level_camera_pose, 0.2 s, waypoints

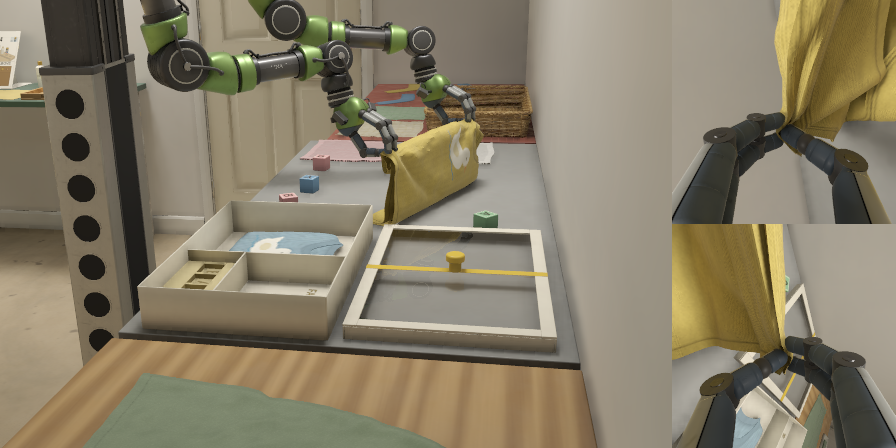R 99 392 1640, 66 58 -48, 47 -82 -34, 0, tips 0 -5 141, 12 8 145, -12 8 145. L 318 391 1943, 66 58 -48, -47 82 34, 0, tips 0 6 141, 12 -7 144, -12 -7 144. Base. Camera 560, -1 32 95, 100 3 0
R525598660566558452547418466000t500500500i500500500m500500500 L580598736566558452453582534000t500500500i500500500m500500500 B500500500

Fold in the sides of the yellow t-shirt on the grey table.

R525599659566559452547419466000t500515492i500485493m500485493 L581599735566558452453581535000t500484491i500514493m500513493
